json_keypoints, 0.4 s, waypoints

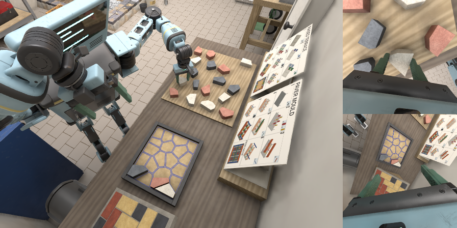R 471 12 495, 19 31 -93, 39 85 36, 110. L 205 527 54, 0 1 -100, -38 -93 -1, 56. Base. Camera 833 -44 927, -45 34 -83, 62 79 -1
{"right": {"points": [448.1, -25.0, 606.8, 446.3, -42.9, 471.5, 496.6, 67.3, 518.7]}, "left": {"points": [204.6, 526.0, 174.2, 190.3, 491.3, 54.0, 218.9, 562.0, 54.4]}, "base": [0.0, 0.0, 0.000]}

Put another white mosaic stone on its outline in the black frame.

{"right": {"points": [447.7, -25.4, 607.1, 445.8, -43.3, 471.8, 496.1, 66.9, 519.0]}, "left": {"points": [256.6, 504.3, 226.7, 247.5, 473.0, 106.5, 267.4, 536.2, 106.9]}, "base": [0.0, 0.1, 0.000]}
